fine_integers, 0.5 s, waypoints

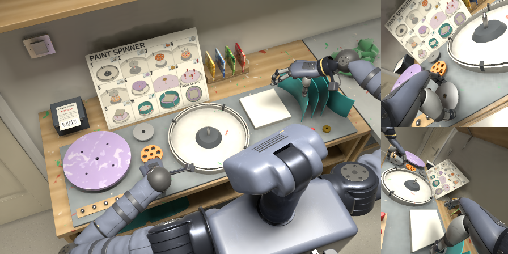R 541 -322 178, 15 20 -97, 57 78 25, 96, tips 15 -12 123, 24 105 124, 6 106 125, -10 40 66, -21 39 60. L 412 200 32, -1 0 -100, -100 -4 1, 69, tips 16 -6 125, 24 -89 125, 6 -91 125, -10 -41 57, -22 -40 52. Base. Camera -208 246 1199, 56 -15 -82, -30 -95 -3
54134,-32196,17846,9432,28911,3621,9600,1512,-1231,12298,2388,10538,12435,590,10634,12532,-1017,4015,6622,-2110,3862,6005,41244,20012,3201,22601,-21771,-71,6879,1563,-639,12473,2409,-8923,12544,589,-9113,12498,-982,-4059,5746,-2159,-4037,5249,0,0,0

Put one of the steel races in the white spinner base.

54131,-32193,17850,9431,28909,3623,9600,1492,-1200,12307,2352,10555,12428,547,10635,12532,-1035,4058,6634,-2077,3865,5996,41334,19796,8228,22580,-21815,-66,5387,1632,-2345,12407,2308,-8104,12548,616,-8212,12419,-976,-4230,5575,-2186,-4220,5069,0,0,1
